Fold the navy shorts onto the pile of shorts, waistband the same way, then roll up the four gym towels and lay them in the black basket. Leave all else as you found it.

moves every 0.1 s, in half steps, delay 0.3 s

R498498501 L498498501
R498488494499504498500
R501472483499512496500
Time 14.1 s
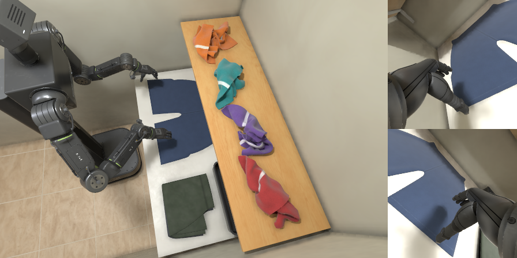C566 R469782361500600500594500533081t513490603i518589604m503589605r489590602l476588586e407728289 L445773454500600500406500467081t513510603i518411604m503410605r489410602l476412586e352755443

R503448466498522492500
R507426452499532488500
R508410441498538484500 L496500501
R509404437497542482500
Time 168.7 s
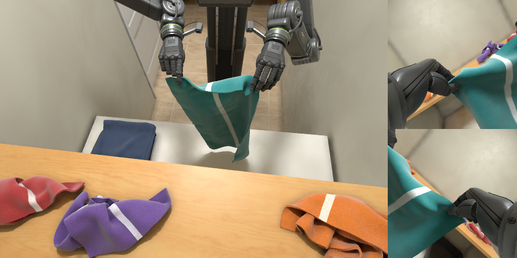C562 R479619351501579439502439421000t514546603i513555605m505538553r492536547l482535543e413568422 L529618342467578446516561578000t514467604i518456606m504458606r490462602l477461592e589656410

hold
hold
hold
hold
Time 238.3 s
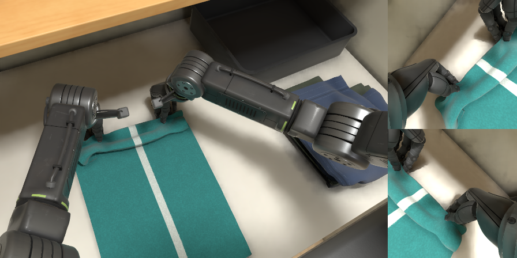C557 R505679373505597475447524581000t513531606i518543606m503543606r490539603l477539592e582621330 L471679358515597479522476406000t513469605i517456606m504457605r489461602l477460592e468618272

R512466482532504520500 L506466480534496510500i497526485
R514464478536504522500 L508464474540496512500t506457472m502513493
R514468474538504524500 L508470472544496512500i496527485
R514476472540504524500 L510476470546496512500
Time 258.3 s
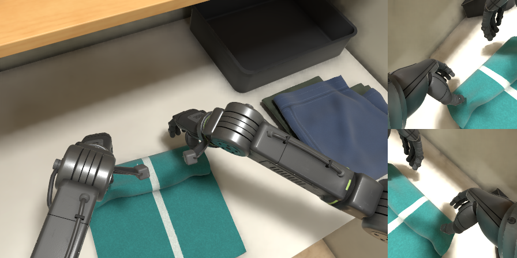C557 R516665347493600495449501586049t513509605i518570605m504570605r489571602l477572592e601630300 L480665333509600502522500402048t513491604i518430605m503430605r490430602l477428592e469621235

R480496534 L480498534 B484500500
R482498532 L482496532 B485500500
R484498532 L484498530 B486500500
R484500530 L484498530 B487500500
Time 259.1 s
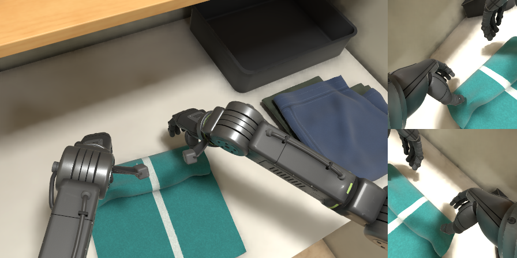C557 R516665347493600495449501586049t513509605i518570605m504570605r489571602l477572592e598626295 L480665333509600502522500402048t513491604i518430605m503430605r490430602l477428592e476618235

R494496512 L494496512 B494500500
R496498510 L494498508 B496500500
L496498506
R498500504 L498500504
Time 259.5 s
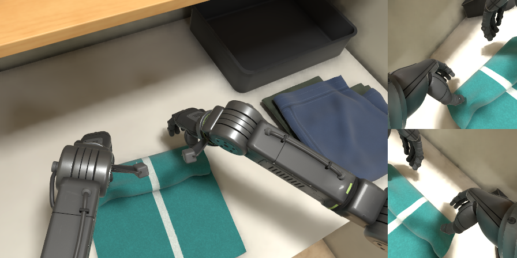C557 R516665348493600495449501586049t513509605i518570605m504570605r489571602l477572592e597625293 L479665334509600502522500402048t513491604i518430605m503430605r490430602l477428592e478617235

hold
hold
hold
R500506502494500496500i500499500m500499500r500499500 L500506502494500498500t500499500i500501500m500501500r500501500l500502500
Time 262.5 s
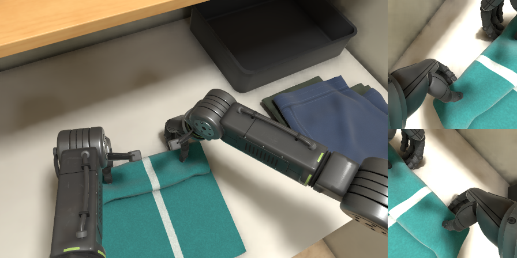C557 R514679351505596474449525582026t513517605i518555606m504556605r489556602l477562592e584615300 L478679337514597478519476405027t513485605i518446606m503444605r490444602l476443592e488608254

Rt500507500i500494500m500495500r500494500l500494500 Li500508499m500506499r500506500l501505500
R502500498i500492499m500494499r500494499l500494500 Li499507499m500506499r500506499l501505500
Rt500508499m500494499r500494499l500494500 Li499507499m500506500r500506499l500505500
Rt500503499i499492498m500494500r500494500l500494500 Li500507498m500505500r500506500l500505500
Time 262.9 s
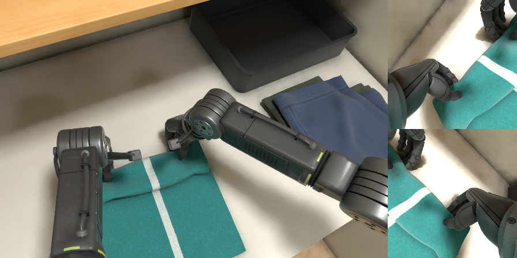C557 R514679351505596474449525582017t513521605i518550606m504551606r489549603l477557592e584615300 L478679337514597478519476405020t513483605i518452606m503450606r490452603l476449592e488607255

Rm500495500r500495500l500494500 Li500507498m500505500r500505500l500505500
Ri500495498m500495499l500494500 Lt500493499i500502499m500502499l500505500
Rm500494499l501494499 Lt501476494i498510496m501505497
Rt501520494i499493497m500496498l501494499 Lt504460485i497518491m501509495
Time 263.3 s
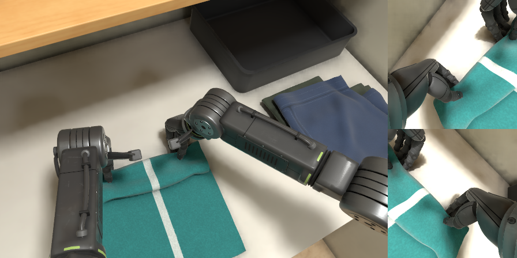C557 R514679351505596474449525582009t513523605i518543606m504545606r489542602l476549592e584615300 L478679337514597478519476405015t513484605i518457606m503457606r490458602l477455592e488608255

Rt503536485i498485493m500493495 Lt506453475i497523486m501512493
Rt505544475i497479488m501490493l500498500 Lt504457476
R504496498504500502500i497477487 L500496498504500502500t504458476i497522487m501511494
R504486496508500504500t506540475i498476486m502488493 L500486496510498502500t504458476m501512494
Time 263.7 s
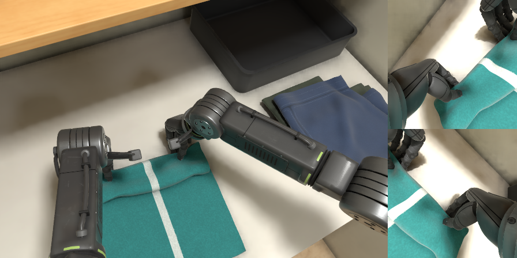C557 R514679351505596474449525582005t513523605i518540605m504540605r489539602l477542592e584615300 L478679337514597478519476405005t514478605i517461604m504460604r490461602l476460592e488608254

R506474492516502510500t506540475m502487493 L502474490518498504500i497523486
R508460486524502514500t506540475i497475485 L504460482528498506500t505457475m502513493
R512452478530504518500 L508452476534496508500
R516450472534504520500t506540475 L510448470538496508500
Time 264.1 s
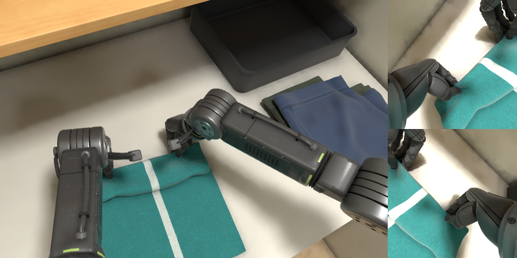C557 R514679351504597475449523583000t513529604i518542605m503541605r489539602l477540592e585615300 L478679337514597480519477404002t514476604i518461605m503461605r490461603l476460592e487608253

R516452468534504520500m501486492 L514448466540496508500i496524485
R518454464536504520500e568532469 L514454460540496508500t504457475
R520462460536504522500e568530467 L516460456542496508500
R522470454538504522500i496474485 L518468452544496508500
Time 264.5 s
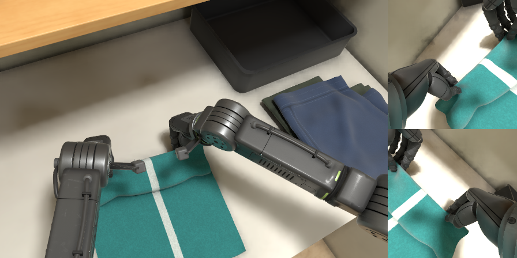C557 R515672349496599490449507586000t513529604i518542605m504541606r489539602l477540592e595622296 L479672335510599496521494402002t515475604i518460605m503461605r490461603l476460592e482615240

R523478448538502524500 L521476448544496510500
R525484444540502524500 L523484444546496510500i496524485
R525492442540504524500t506540475m501485492 L525490442546496510500
R525498442538504524500 L525496442546496510500
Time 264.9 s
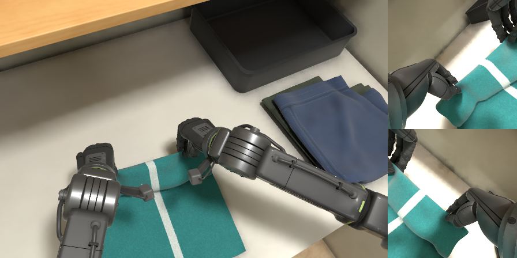C557 R517666344484598510452484586000t513530604i518542606m503542606r489539602l477540592e606627290 L481666330505598518523517404002t515474604i518460605m503460606r490461603l476460592e480622224

R525506442536504522500e541520422 L523504442542496508500
R525512444534504520500e537516428 L523512444540496508500
R525520446532502518500e529512432 L523520446536498508500
R523526448528502516500e523510436 L523526448530498508500
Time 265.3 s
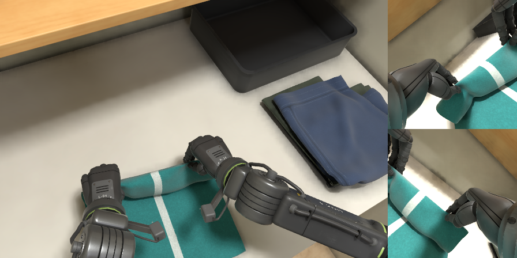C557 R520664336473591531457460581000t514530604i518542605m504541606r489539602l477540592e614632278 L484664322499591542524541412002t515473604i518459605m503460606r490461603l476460592e486628208

R521530450522500514500 L521530450524498506500
R516534454516500510500 L518534454518498504500m502515491
R512540466512500508500 L512540466514498504500
R506544482m501484491 L508544482510498502500
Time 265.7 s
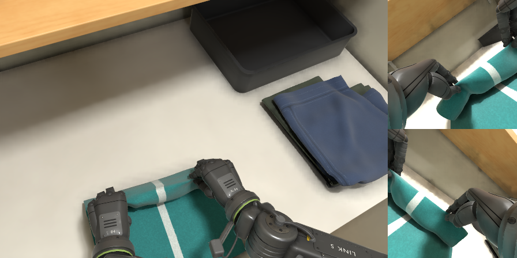C557 R524666328465581546463442573000t514530604i518542605m504541607r489539602l477540592e619635267 L487666314495581559523558422001t515473604i518458605m503459606r489461603l476460592e499633197

R500540502506502504500 L500538502t504459475
R494528520t506540475 L494528518
R492514526 L490514526
R490506524500500500500 L490506526
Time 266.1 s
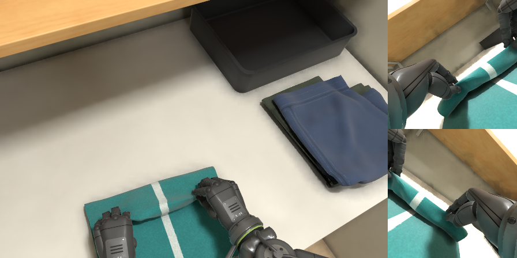C557 R525672322461575553466435568000t514530604i518542605m504541607r489539602l477540592e620635261 L489672308493575566522565428001t515473604i518458605m503459607r489461603l476460592e509634193

R494500516t506540474 L494502518
hold
R500500504
hold
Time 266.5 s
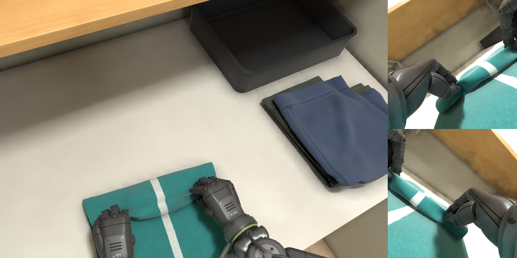C557 R524675326460574554468434567000t514530604i518542606m503541607r489539602l477540592e617635264 L488675312493574567522566429001t515472604i518458605m503459607r489461603l476460592e510635197

hold
hold
R502496498496500496500t505539475i496475485m501485490l500501500 L500498500496500500500t504460476i496525485m502514491r500501500l500499500
R502494498490498494500t503526487i498488494m500497496r499508502l497508502e508498508 L500498498488500498500t501473488i498512494m500503496r499492501l498493501
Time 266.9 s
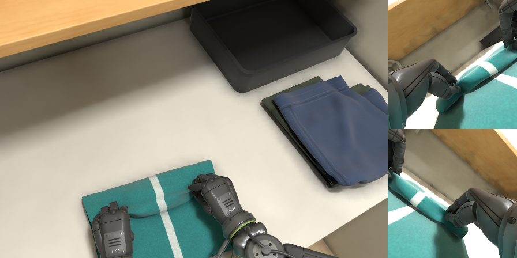C557 R524675327460574554467434568000t514530604i518542606m503541607r489539602l477540592e617635264 L488675313493574567522566428001t515472604i518458605m503459607r489461603l476460592e509635198

R502494494482498488500t500499499i500512501m499517500r499520502l497522502e514496518 L502494496480502496500t499498499i500488501m500484500r498479502l498478502
R504492494474498486500t499480501i500522501m500525499r499527500l500527500 L504494492472502494500t497517500i499475500m500473499r499475500l500472500
R504492492470496482500t499474501i499525499m501521499r500524499l502521499 L504492492468504492500t497521501i497476500m501475499r500477498
R504492490470496482500i499519498m501515498r502513498l502511499 L504492490466504492500t498521500i497480497m501484498r502488498
R502492490470496482500t500491500i500508499m500507499r502506499l502506499 L504492492464504492500t499509500i499492499m501495499r502494499l502494499e414472509
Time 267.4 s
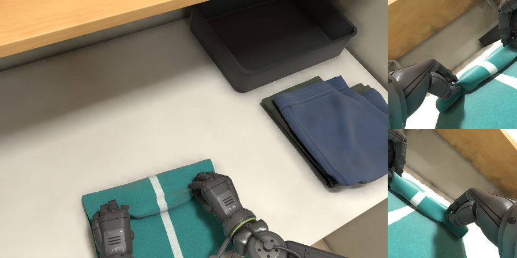C557 R524675327462578550465438570002t514532603i518546606m503546607r488547604l474548594e618635265 L488675313493578563523562425005t516472604i521455606m502453607r488452604l474452593e507635198

R502492492468496482500r501502499 L504492492464504492500t500502500i500498500e418470517
R500488496468496482500t500501500m500501500l501502499 L502490496464504492500t500499500
R500484500468496482500i500499500 L500484500464504492500
R498472506470496482500 L498472506466504492500t500499500
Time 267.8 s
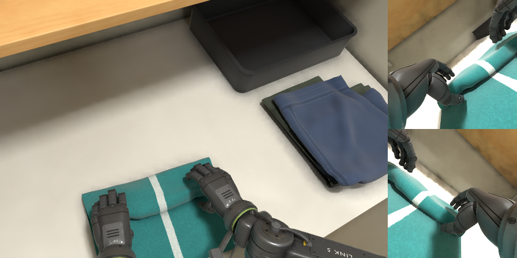C557 R525674325470588536459454579049t513508605i517570605m504569605r489569602l476570593e619634269 L488675311498588548524547415051t513493604i517429605m503429605r489431603l476430592e495632197

R496460510472496482500 L496458510468504492500
R492452518472496484500 L494452516468504494500
R490454524472496484500 L492452524468504494500
R486464534472496484500 L488464534468504494500
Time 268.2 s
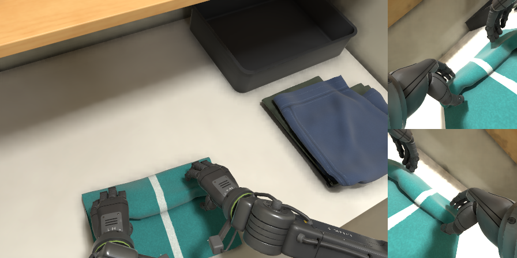C557 R525673325478596520454472584049t513509605i518570606m504570605r490570602l477572592e618633275 L488673311502595530524528407049t513492604i518430606m504430605r490430602l477428592e484627202

R484476542472496484500 L484474544468504492500
R482484546474498486500 L484484548472504494500
R482490544480498488500 L484490546478502494500
R486492536486498492500 L488494536484502496500
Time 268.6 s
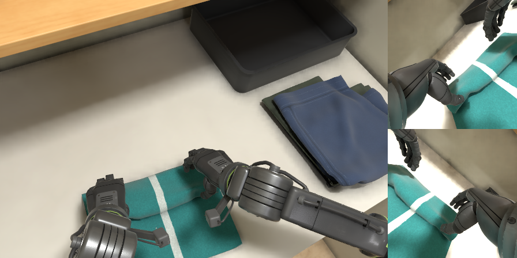C557 R523666328487599504450490586049t513509605i518570606m504570605r490570602l477572592e613630284 L487666314506599512523511403049t513491604i518430606m504430605r490430602l477428592e477623211

R490496526490498494500 L492494526488500498500
R496496516 L496496516
hold
R500498502 L500498502
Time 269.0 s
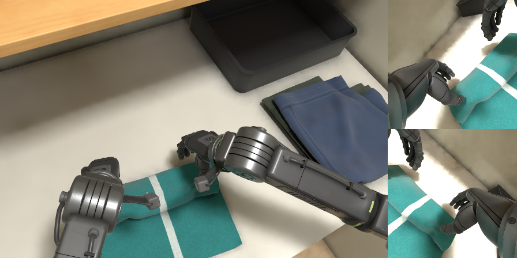C557 R521664335495599491449505586049t513509605i518570606m504570605r490570602l477572592e606627291 L484665321510599498521496402049t513491604i518430606m504430605r490430602l477428592e476619224

hold
L500498498
hold
hold
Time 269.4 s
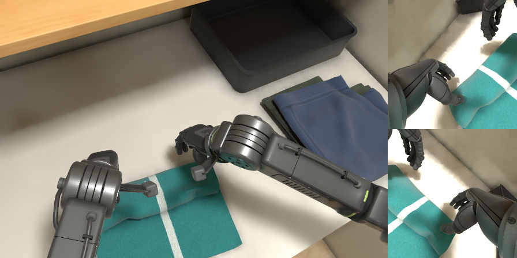C557 R520664337496599489449508585049t513509605i518570606m504570605r490570602l477572592e604625293 L484664323510599495521493403049t513491604i518430606m504430605r490430602l477428592e476618227

hold
L502500496
hold
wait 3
Lt514493501i500492499m500497501r500499500
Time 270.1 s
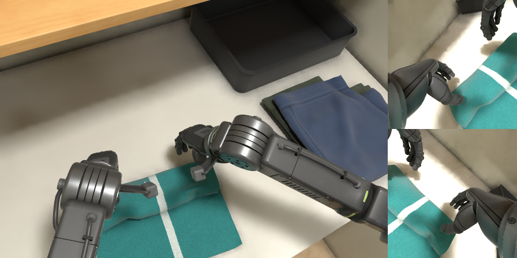C557 R520664337496599489449507585049t513509605i518570606m504570605r490570602l477572592e604625293 L484664323510599495521493403049t513491604i518430606m504430605r490430602l477428592e476618227

Lt535476495i502474494m500484501r499490500l499497499
Lt545456482i503460485m500463496r498477498l495488495
Lt532443467i504461478m500451484r497464490l492479490
Lt497441461i503476483r496461481l491476484
Lt487460472i502489490l494483487
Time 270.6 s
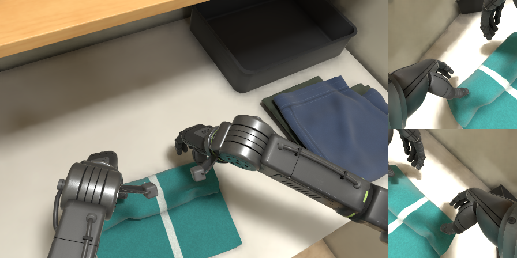C557 R520664337496599489449507585049t513509605i518570606m504570605r490570602l477572592e604625293 L484664323510599495521493403049t537479604i519413603m504420607r489424603l477426591e476618227

Lt489481486i501495495m500492492r498487489
Lt496495496m500494494r500495495l499495494
Ri500501500 Lt497499500
Rt513505501i500508499m500503501
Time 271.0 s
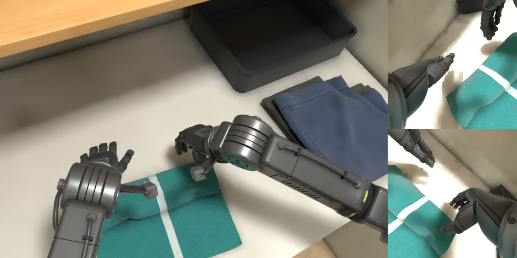C557 R520664337496599489449507585049t513509605i518570606m504570605r490570602l477572592e604625293 L484664323510599495521493403024t550415564i522381583m503376591r485382585l467401576e476618227

Rt536525495i502524495m500516501r499509501l499503499
Rt545545481i503540485m500537496r498523499l496512496
Rt531559466i504540478m500549484r497537490l493520490
Rt503557462i503525482r497540481l492525484
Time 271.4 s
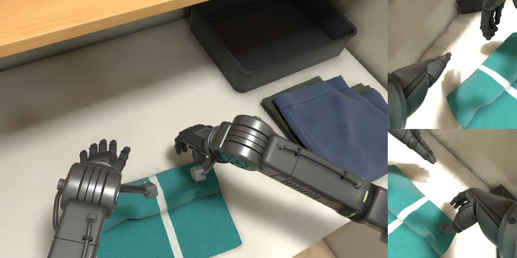C557 R520664337496599489449507585050t520511605i518574605m504572606r489571602l477572592e604625293 L484664323510599495521493403025t546413562i523379581m503371585r486379582l467397571e476618227

Rt488538474i502511490r498523486l494518486
Rt485519488i501505495m500508492r499510492
Rt492505499m500506494r499504495l498503496
R502500498t496502500i500501499r499505495l499502497 L502500498
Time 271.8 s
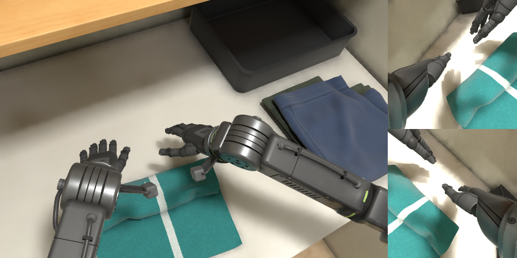C557 R520664337496599489449507585031t560576568i522617585m503622592r486614590l469596579e604625293 L484664323510599495521493403025t546413562i523379581m503371585r486379582l467397571e476618227

R504506492506500502500t498501500 L504506492506500502500
R508516486514502504500e518510488 L508516484514500506500
R510528478524502508500t501500500 L510528476522500510500
R512540472532502510500 L514538472530498514500
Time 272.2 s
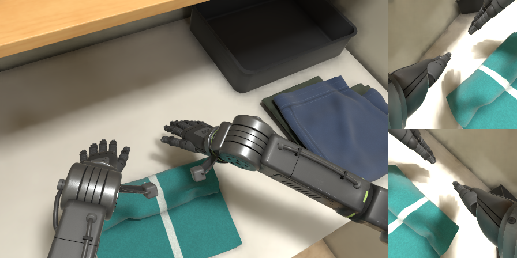C557 R520664337496599489449507585025t548587563i523621581m503629586r485621583l467602573e604625293 L484664323510599495521493403025t546413562i523379581m503371585r486379582l467397571e476618227

R510548470536502512500 L516546472534498516500
R510554472538502512500t499500500 L516552474536498516500
R506556478538502512500 L512556478536498516500
R504558482538500512500 L510558484536498516500
